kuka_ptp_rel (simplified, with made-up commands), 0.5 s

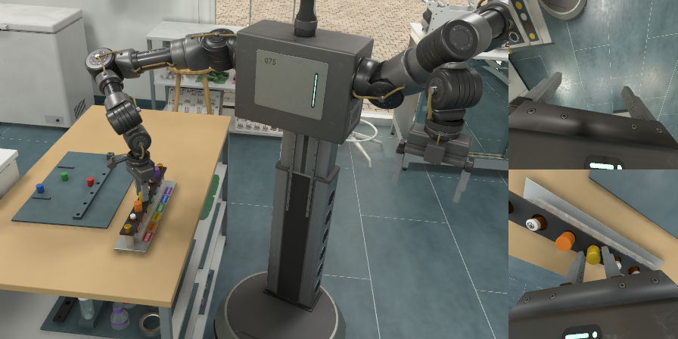R joints 63 67 -92 124 -73 -24 -10, 335 -397 102, 0 0 -100, -43 -90 0, 31. L joints -20 137 25 110 -69 39 137, 436 436 480, 0 0 -100, 0 100 0, 110. Torso joints 852. Base. Camera 1307 474 990, -77 -37 -52, -46 89 4

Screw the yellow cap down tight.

R: PTP_REL {A1 -0.35, A2 -0.04, A3 0.47, A4 0.04, A5 -0.22, A6 -0.05, A7 -22.55}
R: GRIP(14.1)
